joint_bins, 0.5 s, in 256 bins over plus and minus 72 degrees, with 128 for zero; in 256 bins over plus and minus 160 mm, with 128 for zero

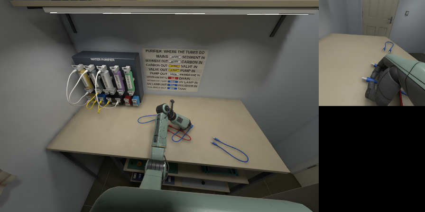R joints 93 33 79 -46 -101 111, -118 -637 -3, -22 -41 -88, -88 47 0, 1, tips 23 39 127, 25 65 129, 8 52 86, -13 48 76. Torso joints 504. Base. Head -86 43. Camera 36 -83 690, 5 -73 -68, -100 -7 0

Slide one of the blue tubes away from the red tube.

128 128 128 128 128 128 0 129 129 128 128 127 128 128 128 123 128 129 124 128 128 128 128 128 128
